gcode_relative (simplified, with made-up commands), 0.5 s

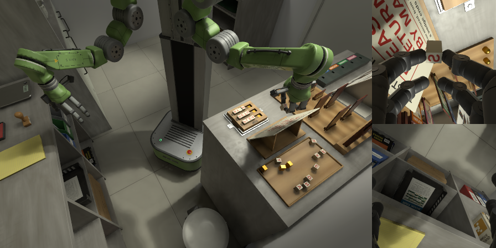R 503 -251 119, 0 0 -100, 0 100 0, 126, tips 18 -74 147, 18 74 147, -18 74 147, -18 -74 147. L 123 572 170, -31 9 -95, -81 -55 21, 15, tips 18 15 147, 18 -16 147, -18 -13 146, -18 12 146. Base. Camera 750 458 736, -52 -30 -80, -45 89 -4

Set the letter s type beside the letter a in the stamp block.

T1 G91 G1 X-0.1 Y-0.4 Z-0.1
T2 G91 G1 X-10.1 Y-76.1 Z-70.0 A4.5 B-3.8 C17.8 S0.0
T2 M100 (thumb) 0.0 -1.5 -0.5
T2 M100 (index) 0.0 3.0 -1.5
T2 M100 (middle) 0.0 2.1 -1.2
T2 M100 (ring) 0.0 -2.7 -1.1
